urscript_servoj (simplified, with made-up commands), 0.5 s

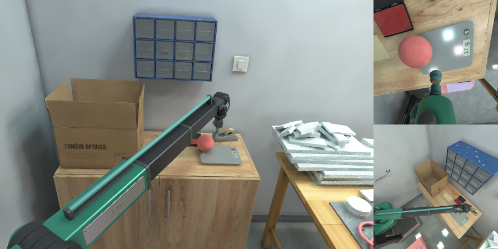R joints 34 96 252 225 0 -96 -35, 835 -538 146, 0 0 -100, 0 -100 0, 40. Torso joints 540. Camera -387 -285 825, 89 -7 -46, -5 -100 6
servoj([0.6019, 1.6744, 0.252, 0.225, 0.0040, -1.6730, -0.6049])
rq_move(0)
set_torso([0.540])

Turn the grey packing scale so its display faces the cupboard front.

servoj([0.6236, 1.6432, 0.257, 0.231, 0.0023, -1.6398, -0.6266])
